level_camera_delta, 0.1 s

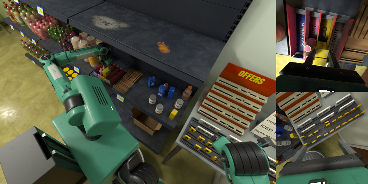R 339 544 109, 35 91 22, 54 0 -84, 110. L -258 827 860, 1 100 -1, 81 -1 -59, 46. Base. Camera 916, 1 81 59, 100 -2 0

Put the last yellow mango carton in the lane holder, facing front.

R500500500500500500500 L501483499500500500511 B500500500
